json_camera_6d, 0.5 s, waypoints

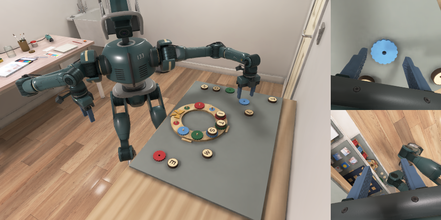R -356 30 983, 7 78 62, -71 -40 58, 54. L 451 -84 1192, 7 78 62, 97 -19 12, 67. Base. Camera 760, -7 -78 -62
{"right": {"position": [-0.356, 0.030, 0.983], "rotation": [-0.703, 0.479, -0.526, -0.708, -0.398, 0.584], "gripper": 0.054}, "left": {"position": [0.451, -0.084, 1.192], "rotation": [-0.213, -0.597, 0.773, 0.975, -0.186, 0.125], "gripper": 0.067}, "base": [0.000, 0.000, 0.000]}

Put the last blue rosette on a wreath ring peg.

{"right": {"position": [-0.356, 0.030, 0.983], "rotation": [-0.703, 0.479, -0.526, -0.708, -0.398, 0.584], "gripper": 0.054}, "left": {"position": [0.453, -0.054, 1.208], "rotation": [-0.213, -0.596, 0.774, 0.974, -0.190, 0.122], "gripper": 0.067}, "base": [0.000, 0.000, 0.000]}
